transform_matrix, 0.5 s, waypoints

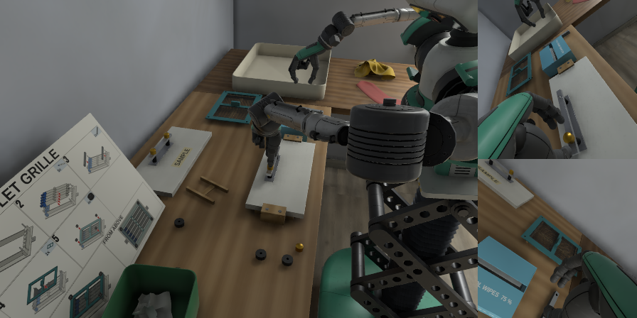R 411 -342 155, 0 -1 -100, 100 0 0, 34, tips 14 23 124, 24 71 126, 7 72 126, -10 40 66, -21 39 60. L 445 88 100, -1 0 -100, -14 99 0, 33, tips 15 -23 124, 24 -71 126, 6 -71 125, -10 -40 66, -21 -39 59. Camera 334 862 638, 21 -79 -57, -97 -25 0
right matrix: 0.000 1.000 0.000 0.411 1.000 0.000 -0.007 -0.342 -0.007 0.000 -1.000 0.155; gripper: 0.034; thumb: 0.014 0.023 0.124; index: 0.024 0.071 0.126; middle: 0.007 0.072 0.126; ring: -0.010 0.040 0.066; little: -0.021 0.039 0.060
left matrix: -0.991 -0.137 -0.005 0.445 -0.137 0.991 0.001 0.088 0.005 0.002 -1.000 0.100; gripper: 0.033; thumb: 0.015 -0.023 0.124; index: 0.024 -0.071 0.126; middle: 0.006 -0.071 0.125; ring: -0.010 -0.040 0.066; little: -0.021 -0.039 0.059

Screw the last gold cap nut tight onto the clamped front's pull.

right thumb: 0.015 0.022 0.124
left matrix: -0.780 -0.625 -0.005 0.441 -0.625 0.780 0.002 0.094 0.003 0.004 -1.000 0.103
